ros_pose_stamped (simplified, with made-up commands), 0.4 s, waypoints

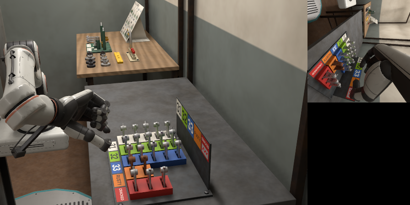R 336 -570 199, 79 1 -61, 3 100 4, 30, tips 23 31 156, 23 102 158, 9 62 106, -14 57 94, -30 56 84. Base. Camera 290 -1461 665, 17 91 -38, 98 -20 -2
pose: {position: {x: 0.3360, y: -0.5703, z: 0.1988}, orientation: {x: 0.022, y: 0.898, z: 0.014, w: 0.439}}
gripper: {position: 0.0296}
thumb: {thumb_x: 0.0233, thumb_y: 0.0310, thumb_z: 0.1557}
index: {index_x: 0.0230, index_y: 0.1018, index_z: 0.1575}
middle: {middle_x: 0.0088, middle_y: 0.0619, middle_z: 0.1055}
ring: {ring_x: -0.0139, ring_y: 0.0569, ring_z: 0.0938}
little: {little_x: -0.0299, little_y: 0.0557, little_z: 0.0842}
base: {forward: 0.0000, left: 0.0000, turn_left: 0.000}

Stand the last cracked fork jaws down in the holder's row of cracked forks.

finished: true
